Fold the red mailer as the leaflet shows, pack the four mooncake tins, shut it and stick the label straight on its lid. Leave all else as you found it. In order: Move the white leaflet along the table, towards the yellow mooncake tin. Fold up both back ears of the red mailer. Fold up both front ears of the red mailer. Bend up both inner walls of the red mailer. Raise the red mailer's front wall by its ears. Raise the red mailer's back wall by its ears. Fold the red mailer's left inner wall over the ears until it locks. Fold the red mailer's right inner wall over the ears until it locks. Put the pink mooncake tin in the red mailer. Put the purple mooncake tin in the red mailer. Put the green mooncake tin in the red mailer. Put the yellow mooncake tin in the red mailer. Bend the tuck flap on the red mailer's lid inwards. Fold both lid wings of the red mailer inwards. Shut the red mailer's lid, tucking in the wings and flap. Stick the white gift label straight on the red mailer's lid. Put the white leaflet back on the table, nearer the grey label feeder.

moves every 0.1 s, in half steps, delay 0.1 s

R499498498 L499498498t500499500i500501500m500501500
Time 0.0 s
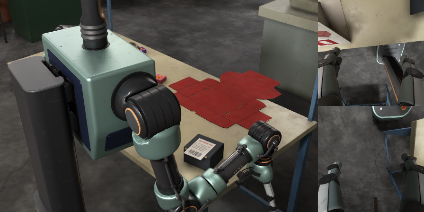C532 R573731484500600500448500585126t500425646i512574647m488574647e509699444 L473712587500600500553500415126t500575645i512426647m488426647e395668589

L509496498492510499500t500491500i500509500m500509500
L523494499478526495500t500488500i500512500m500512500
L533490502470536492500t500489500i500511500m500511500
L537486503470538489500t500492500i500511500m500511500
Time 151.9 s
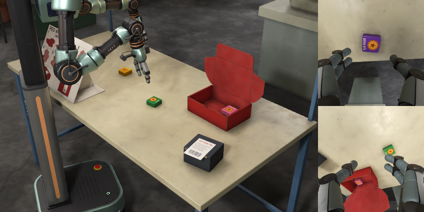C532 R483706647516599506464500593060t500461645i512538646m488538646e409678607 L469741831515599509445500584079t500548646i512451647m488452646e396666782

L500556503i500512500m500512500
L498552501i500512500m500512500
L499544498t500497500i500512500m500511500
L497524497t500489500i500505500m500505500
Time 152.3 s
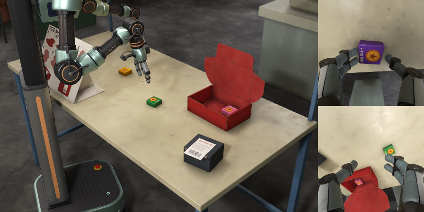C532 R483706647516599506464500593060t500461645i512538646m488538646e409678607 L469754832515599509446500584057t500540646i512466647m488466647e403664781

Lt500493500i500501500m500501500
Lt500495499i500504499m500504499
Lt500490498i500511498m500511498
Lt500485497i500515497m500515497
Lt500485496
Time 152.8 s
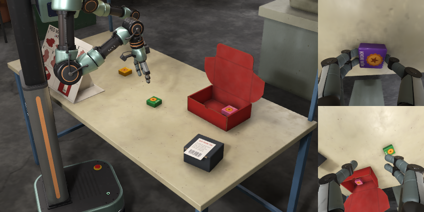C532 R483706647516599506464500593060t500461645i512538646m488538646e409678607 L469756832515598509446500584051t500537646i512469647m488469646e405663781

Lt500483496i500515497m500515497
Li500514497
Lm500514497
hold
L499492498
L499464498
L499432498
L492420494501494494500
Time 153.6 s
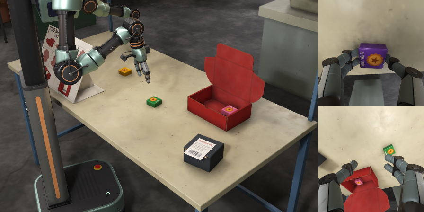C532 R483706647516599506464500593060t500461645i512538646m488538646e409678607 L469753832515598509446500584050t500537645i512470647m488469646e403665780

L483426483498482486500
L476434471495472475500
L469442460496464467500
L466448456495458463500
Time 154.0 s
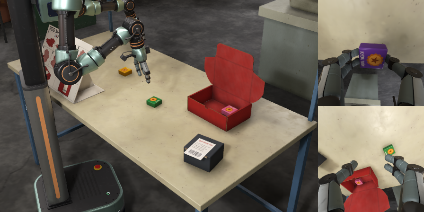C532 R483706647516599506464500593060t500461645i512538646m488538646e409678607 L466738828523597510437507577050t500537645i512470647m488469646e385669781

L466448453494456461500
L471452456493460464500
L485472473495478478500
hold
